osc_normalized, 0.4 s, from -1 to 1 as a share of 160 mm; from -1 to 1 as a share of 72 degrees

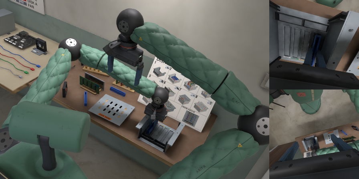R 425 0 484, 0 0 -100, 0 100 0, 110. L 703 -54 33, -1 0 -100, -5 100 0, 14. Base. Camera -243 -410 1034, 70 37 -61, 55 -82 13

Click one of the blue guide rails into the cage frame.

[0.000, 0.000, 0.000, 0.000, 0.000, 0.000, -1.00, -0.009, -0.016, 0.003, -0.003, -0.008, 0.000, 1.00, 0.000, 0.000, 0.000]
